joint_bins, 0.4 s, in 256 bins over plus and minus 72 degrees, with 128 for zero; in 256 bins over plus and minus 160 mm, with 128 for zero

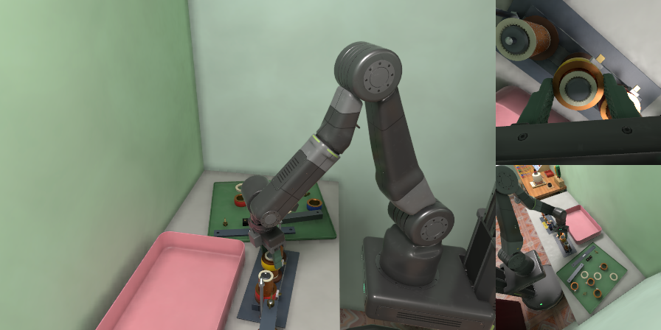R joints -24 34 104 -4 51 -16, 431 81 101, -13 -11 -99, -68 74 0, 54. Torso joints 431. Base. Camera 313 818 795, 21 -86 -48, -97 -22 -3

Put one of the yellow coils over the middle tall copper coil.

128 135 130 127 119 129 103 128 128 128 128
